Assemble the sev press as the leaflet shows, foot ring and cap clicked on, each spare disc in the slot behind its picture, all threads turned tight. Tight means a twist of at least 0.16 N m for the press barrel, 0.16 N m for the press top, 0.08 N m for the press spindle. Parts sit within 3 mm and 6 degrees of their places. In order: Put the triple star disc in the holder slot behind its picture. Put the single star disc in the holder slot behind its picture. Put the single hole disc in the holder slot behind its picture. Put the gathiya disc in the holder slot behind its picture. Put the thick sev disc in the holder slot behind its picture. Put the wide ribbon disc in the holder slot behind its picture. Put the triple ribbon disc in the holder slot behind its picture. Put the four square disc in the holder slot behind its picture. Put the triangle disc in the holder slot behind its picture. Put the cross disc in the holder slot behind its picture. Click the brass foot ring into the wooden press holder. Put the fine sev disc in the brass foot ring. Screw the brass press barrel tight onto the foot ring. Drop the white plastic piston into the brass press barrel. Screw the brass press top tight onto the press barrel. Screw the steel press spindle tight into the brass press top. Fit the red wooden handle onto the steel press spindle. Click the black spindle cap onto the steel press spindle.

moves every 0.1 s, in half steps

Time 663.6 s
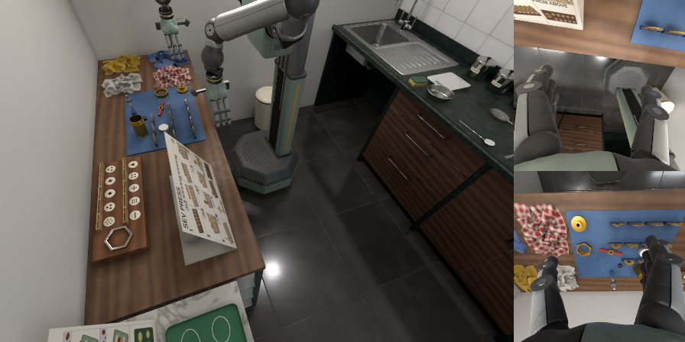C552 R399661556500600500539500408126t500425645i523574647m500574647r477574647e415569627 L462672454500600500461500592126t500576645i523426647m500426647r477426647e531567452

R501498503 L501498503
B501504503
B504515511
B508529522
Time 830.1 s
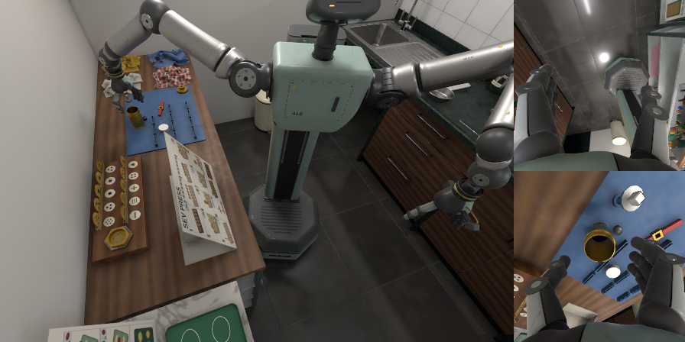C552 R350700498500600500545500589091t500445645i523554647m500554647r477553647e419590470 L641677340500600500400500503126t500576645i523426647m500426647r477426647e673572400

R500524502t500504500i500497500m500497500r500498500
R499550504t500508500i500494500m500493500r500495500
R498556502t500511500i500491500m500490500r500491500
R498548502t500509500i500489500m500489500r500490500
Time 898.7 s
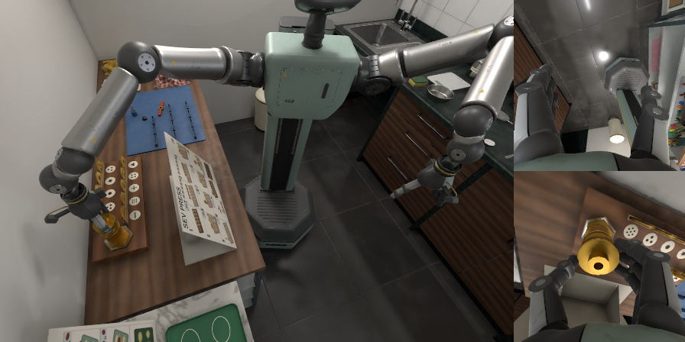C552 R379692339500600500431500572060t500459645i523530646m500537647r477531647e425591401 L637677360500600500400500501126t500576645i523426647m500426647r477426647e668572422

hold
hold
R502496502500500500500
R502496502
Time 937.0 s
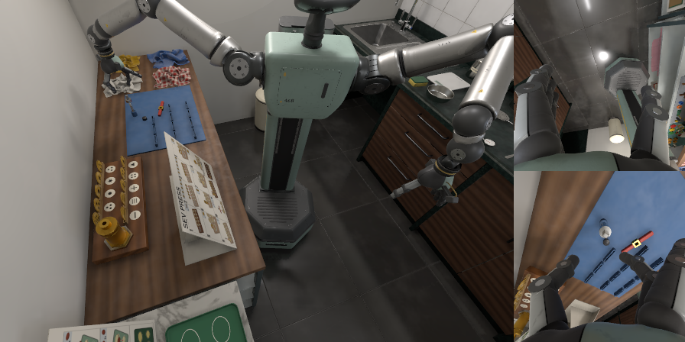C552 R340686514501600500550500587062t500459645i523602630m500538647r477602629e414585484 L637677360500600500400500501126t500576645i523426647m500426647r477426647e668572421

R495532530502484502500
R500530510
R502518502500500500500
R502504502500500500500
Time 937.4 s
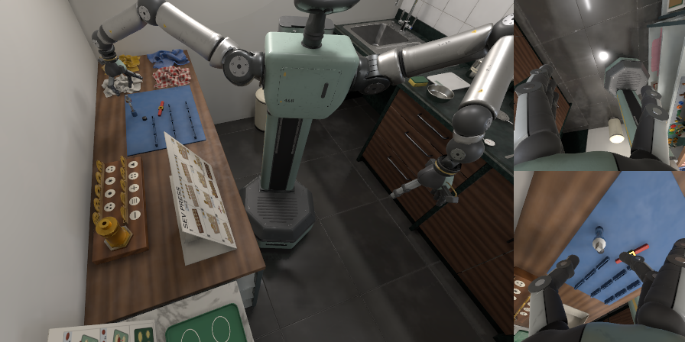C552 R339692517500600500543500590062t500459645i523602630m500538647r477602629e412591486 L637677360500600500400500501126t500576645i523426647m500426647r477426647e668572421

hold
hold
hold
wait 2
R502524500t500503500m500497500
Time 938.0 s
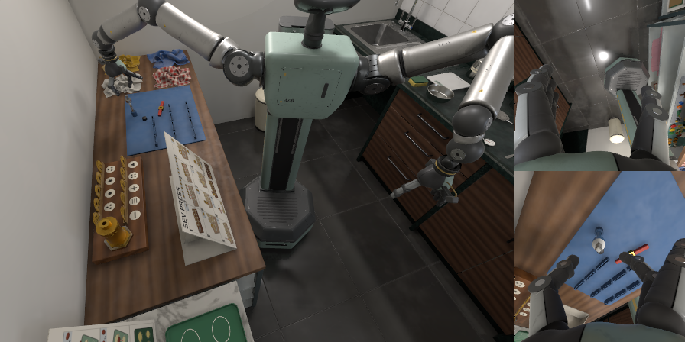C552 R339693518500600500543500590062t500459645i523602630m500538647r477602629e412591486 L637677360500600500400500501126t500576645i523426647m500426647r477426647e668572421

R500550500t500507500m500493500
R498556500t500510500m500490500
R498546502t500512500m500488500
R500534500t500512500m500488500
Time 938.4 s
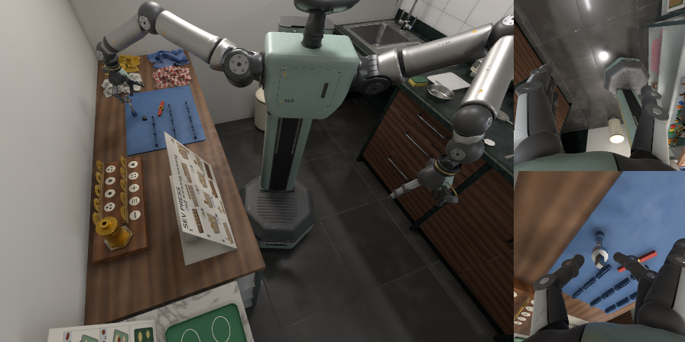C552 R338705517500600500543500590041t500469645i523602630m500527647r477602629e410599487 L637677360500600500400500501126t500576645i523426647m500426647r477426647e668572421

R504520501t500512500m500488500
R504508501t500503500m500498500
Rt500505499i500499501m500493498r500499501
Rt500508498i500496503m500488496r500496503
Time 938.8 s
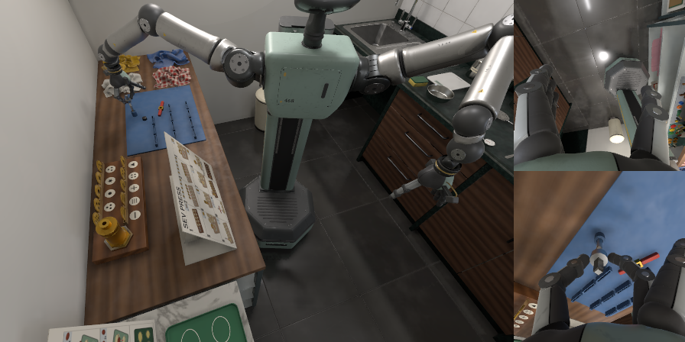C552 R339707517500600500543500590027t500476645i523602630m500521646r477602629e409600487 L637677360500600500400500501126t500576645i523426647m500426647r477426647e668572421

Rt500511497i500493506m500484495r500493506
Ri500494505r500494505
Rt500510497i500494505r500494505
Ri500494505r500494505
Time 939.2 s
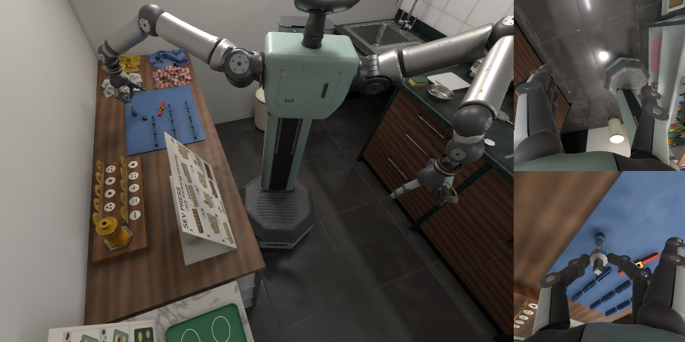C552 R339707517500600500543500590023t500478645i523594636m500518646r477595636e409600487 L637677360500600500400500501126t500576645i523426647m500426647r477426647e668572421

Ri500494504r500494504
hold
R502496502i500496502r500496502
R502486502i500495503r500495503
R502474502i500495503r500494503
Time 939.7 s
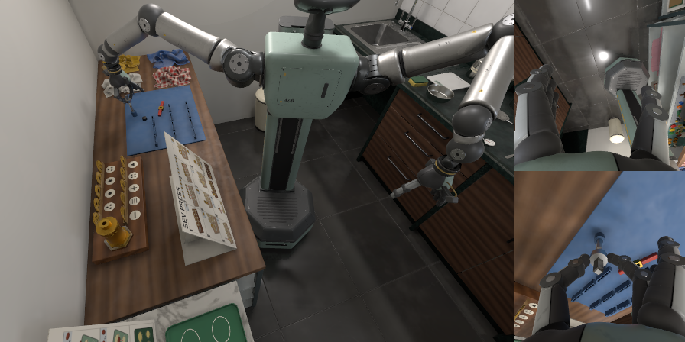C552 R339706517500600500543500590023t500478645i523587641m500518646r477587641e409600487 L637677360500600500400500501126t500576645i523426647m500426647r477426647e668572421

R504460501i500495503r500494503
R504454501
R502466502r500496502
Rr500496502
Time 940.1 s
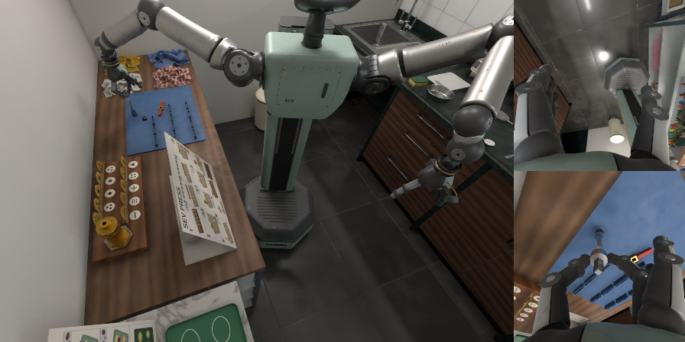C552 R339698517500600500543500590023t500478645i523583643m500518646r477581644e411595486 L637677360500600500400500501126t500576645i523426647m500426647r477426647e668572421

hold
hold
hold
hold
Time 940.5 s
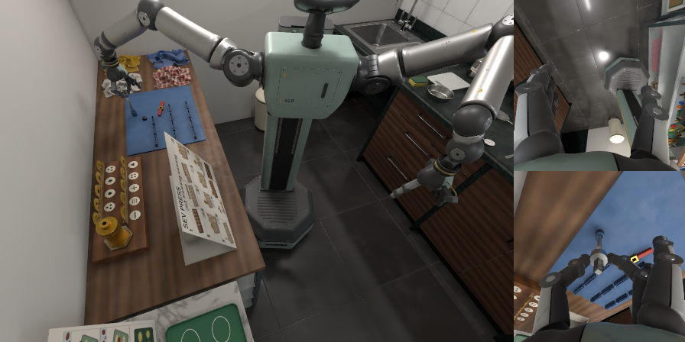C552 R338698517500600500543500590023t500478645i523583643m500518646r477579645e411595486 L637677360500600500400500501126t500576645i523426647m500426647r477426647e668572421

R504462501
R502426500
R502402502
R504398499
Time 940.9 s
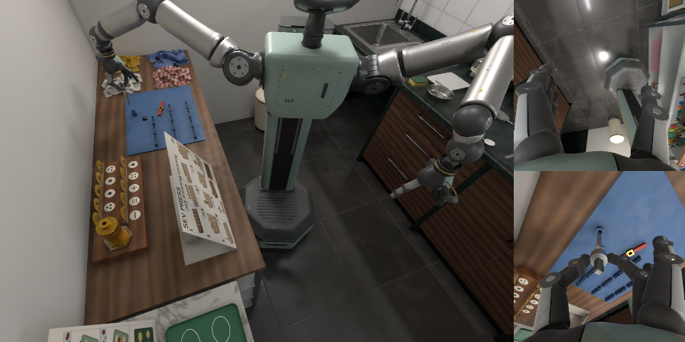C552 R339688517500600500543500590023t500478645i523583644m500518646r477579645e413587485 L637677360500600500400500501126t500576645i523426647m500426647r477426647e668572421

R506398489500496500500
R509406471500492500500
R515432444498486500500
R522456418498478500500
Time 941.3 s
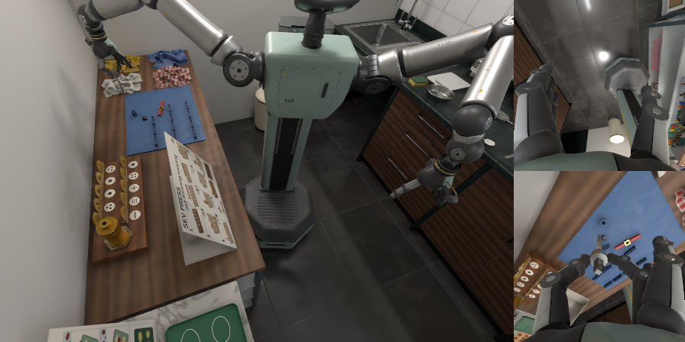C552 R340666510500600500538500593023t500478645i523583644m500518646r477579645e419575479 L637677360500600500400500501126t500576645i523426647m500426647r477426647e668572421

R524478403500474500500
R527490399500474500500
R526498401498474498500
R526498401498474498500e519470457
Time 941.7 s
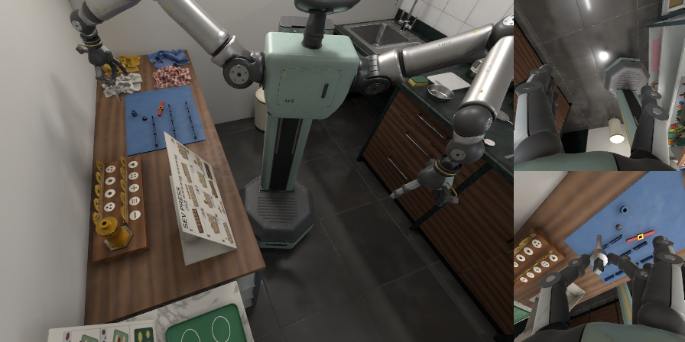C552 R345664491500600501521500598023t500478645i523583644m500518646r477579645e423565467 L637677360500600500400500501126t500576645i523426647m500426647r477426647e668572421

R526496401498474500500
R526496401498476500500
R526496401500476500500
R526496403500474500500
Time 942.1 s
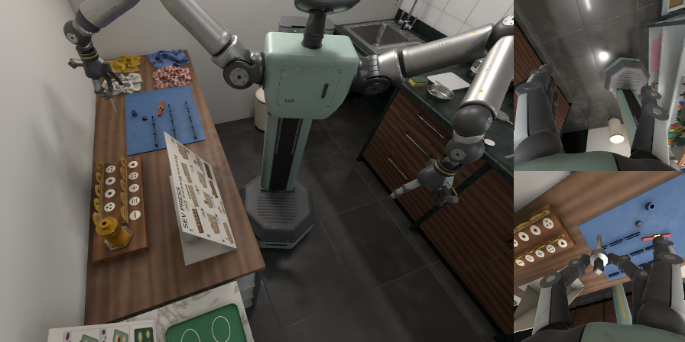C552 R350663466500600501500499600023t500478645i523583644m500518646r477579645e428559457 L637677360500600500400500501126t500576645i523426647m500426647r477426647e668572421

R527498399498474500500
R526498401498474500500
R524496403500474500500
R524496403500476500500e512492476
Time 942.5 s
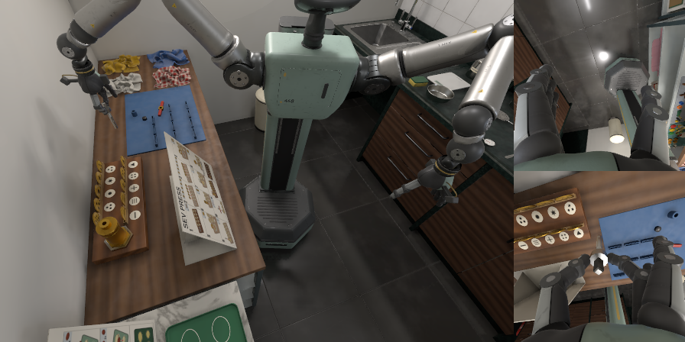C552 R356663443500600501479499598023t500478645i523583644m500518646r477579645e432556446 L637677360500600500400500501126t500576645i523426647m500426647r477426647e668572421

R526496401498476500500e506494499
R526494403498474500500e503498496
R526496403498474500500e501502480
R526498401498476500500e501504468
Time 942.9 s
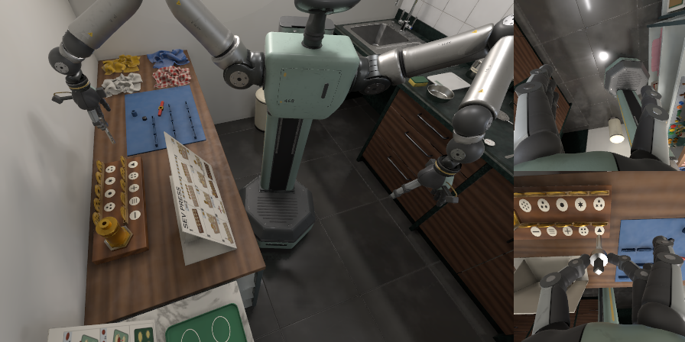C552 R361663421500600500461500592023t500478645i523582644m500518646r477579645e433555444 L637677360500600500400500501126t500576645i523426647m500426647r477426647e668572421

R525496399500474500500e503506460
R524496401500474500500e498510463
R526496401498474500500e490514472
R526496403498476500500e484520477
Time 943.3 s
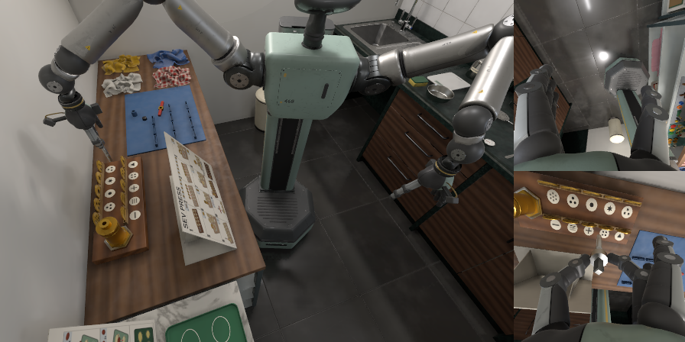C552 R365663401500600500446500584023t500478645i523582644m500518646r477579645e432557436 L637677360500600500400500501126t500576645i523426647m500426647r477426647e668572421

R524496403498476500500e481526470
R524498403500476500500e482528463
R527498399500474500500e483532455
R527496399498474500500e488534447
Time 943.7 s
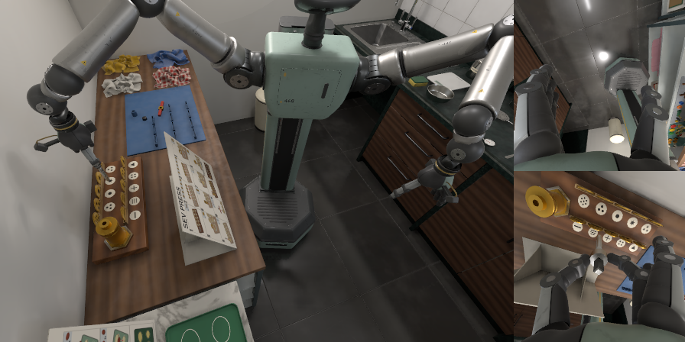C552 R371663375500600500429500570023t500478645i523582644m500518646r477579645e428563428 L637677360500600500400500501126t500576645i523426647m500426647r477426647e668572422

R526496403498476500500e498534439
R524496405498476502500e510530429
R523498411500476502500e518530426
R524498415500478500500
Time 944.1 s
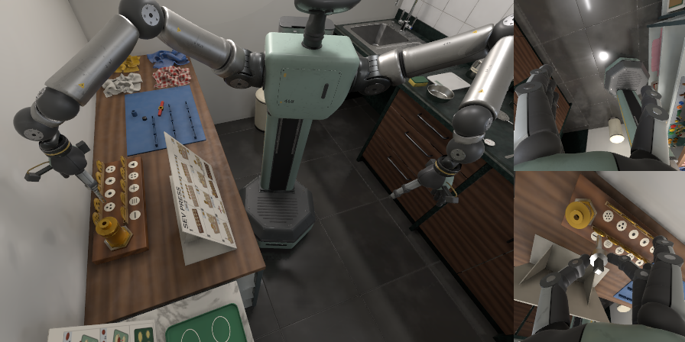C552 R376663353500600500417500556023t500478645i523582644m500518646r477579645e430570414 L637677360500600500400500501126t500576645i523426647m500426647r477426647e668572422

R520500428498482500500
R516502440498484500500
R513506460498488500500
R508512477498494500500
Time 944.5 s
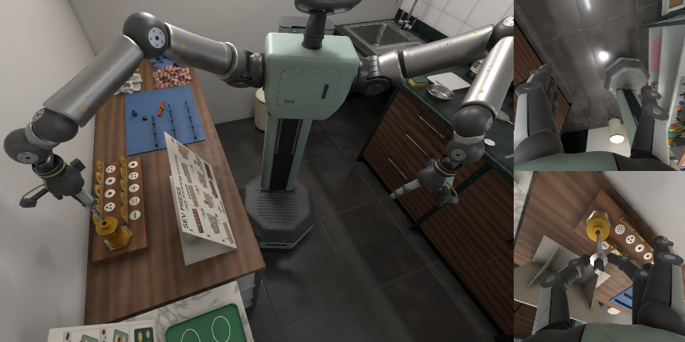C552 R380664339500600500411500545023t500478645i523582644m500518646r477579645e433576404 L637677360500600500400500501126t500576645i523426647m500426647r477426647e668572422

R504508490
hold
hold
hold
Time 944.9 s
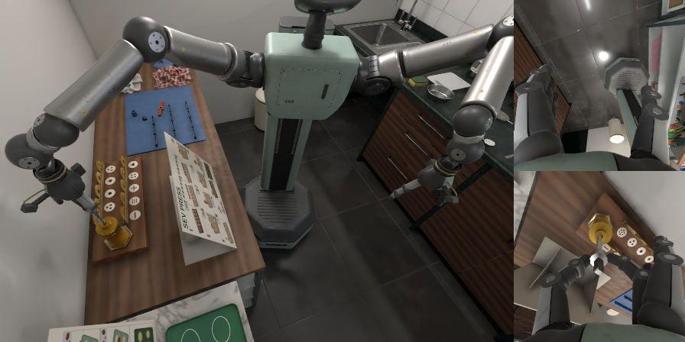C552 R380666338500600500410500544023t500478645i523582644m500518646r477579645e433577403 L637677360500600500400500501126t500576645i523426647m500426647r477426647e668572422

R502496502500498500500
hold
hold
R499498504502506500500
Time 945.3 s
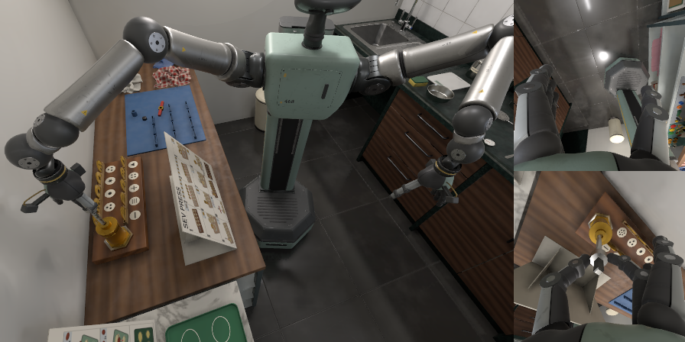C552 R380666338500600500410500543023t500478645i523582644m500518646r477579645e433577402 L637677360500600500400500501126t500576645i523426647m500426647r477426647e668572422

R497498506502510500500
R497500504502508500500
hold
R502502502
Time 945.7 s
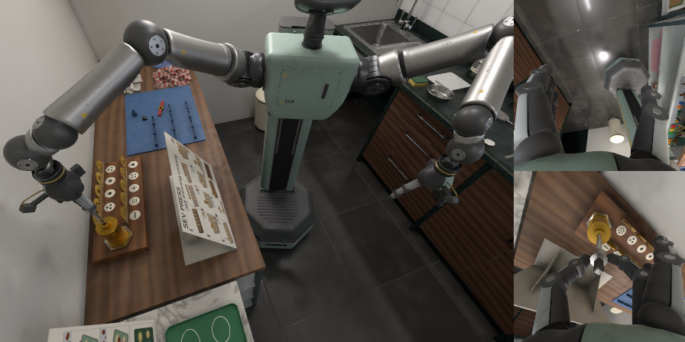C552 R379667338500600502412500548023t500478645i523582644m500518646r477579645e433579401 L637677360500600500400500501126t500576645i523426647m500426647r477426647e668572422

R502502502
R501504504
R502504502
hold
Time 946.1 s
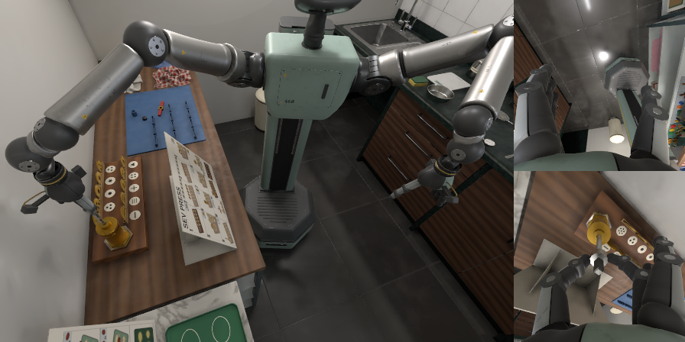C552 R379668338500600502412500548023t500478645i523582644m500518646r477579645e433579401 L637677360500600500400500501126t500576645i523426647m500426647r477426647e668572422

R502498502
hold
hold
R502514502
R502532502
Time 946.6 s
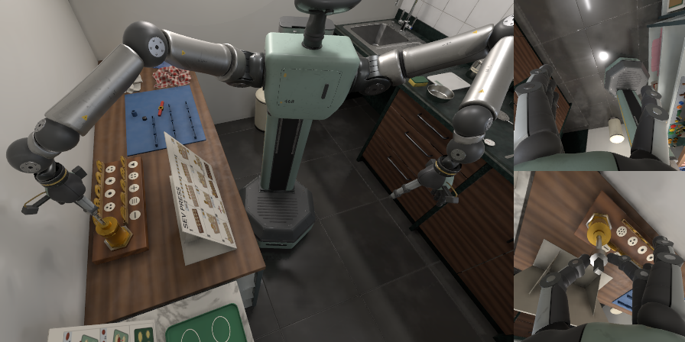C552 R379669338500600501412500548023t500478645i523582644m500518646r477579645e433580401 L637677360500600500400500501126t500576645i523426647m500426647r477426647e668572422

R501546504
R502550502
R502548502
R502542502
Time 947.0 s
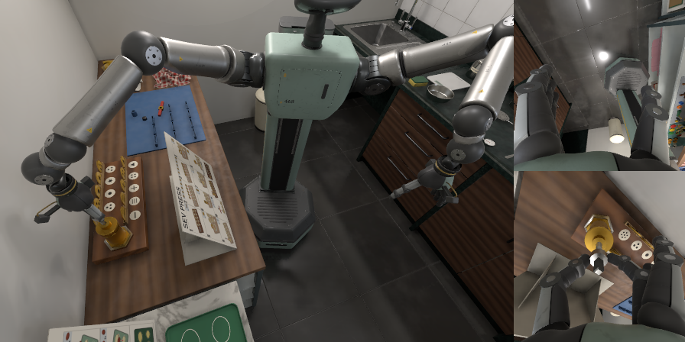C552 R379681338500600502412500548023t500478645i523582644m500518646r477579645e430585400 L637677360500600500400500501126t500576645i523426647m500426647r477426647e668572422

R502530502
R501520504
R503508505
R504502503
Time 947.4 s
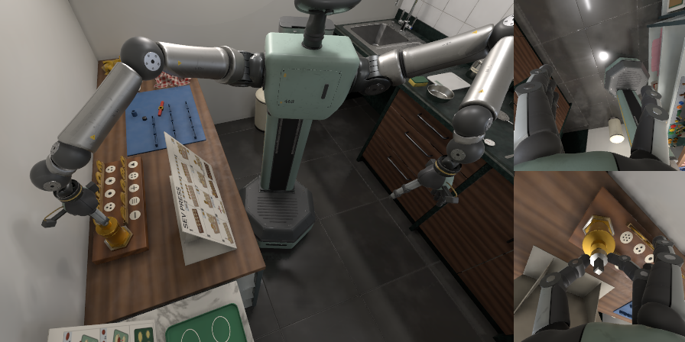C552 R379686338500600502412500548023t500478645i523582644m500518646r477579645e429587399 L637677360500600500400500501126t500576645i523426647m500426647r477426647e668572422

hold
hold
R502496502500512500500
R502496502500526500500
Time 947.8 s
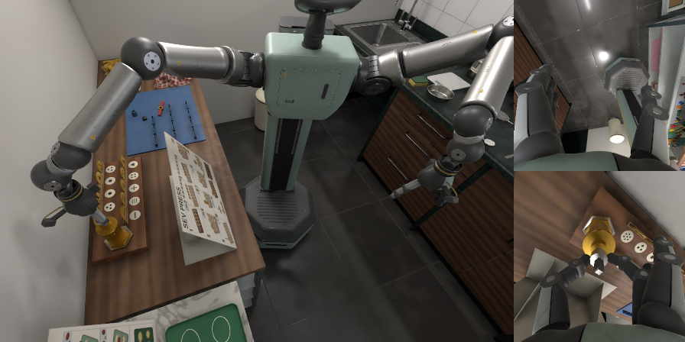C552 R379686338501600502416500554023t500478645i523582644m500519646r477579645e429587399 L637677360500600500400500501126t500576645i523426647m500426647r477426647e668572422

R502498502500544500500
R502496502500564502500
R502496502500586502500
R502498502500604500500
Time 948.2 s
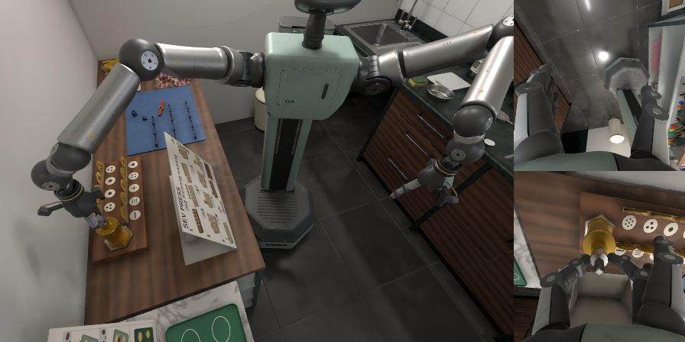C552 R379687338500600501448499585023t500478645i523582644m500519646r477579645e427589400 L637677360500600500400500501126t500576645i523426647m500426647r477426647e668572422

R504498503500610500500e484528497
R504496503500612500500
R504496501500616500500
R504496501500616500500
